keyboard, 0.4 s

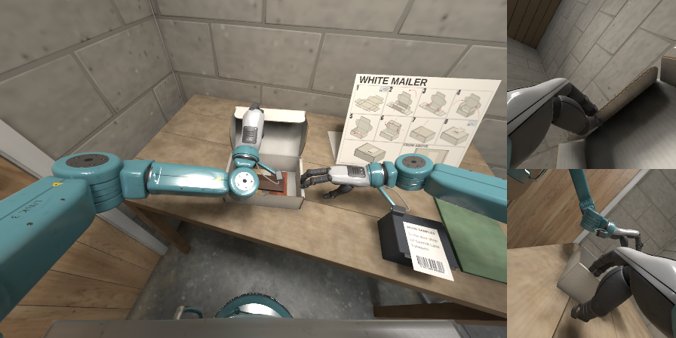R 184 452 283, -49 86 11, -85 -50 16, 73, tips 15 3 124, 22 91 126, 4 91 125. L 14 309 443, 11 33 94, -3 94 -33, 0, tips 16 -38 124, 21 -50 125, 8 -51 125. Base. Head 0 52. Camera 520, 0 78 62, 100 0 0

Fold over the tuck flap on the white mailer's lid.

R> x15 index -1 0 -1 L> f4 w3 i1 thumb -1 -2 -1
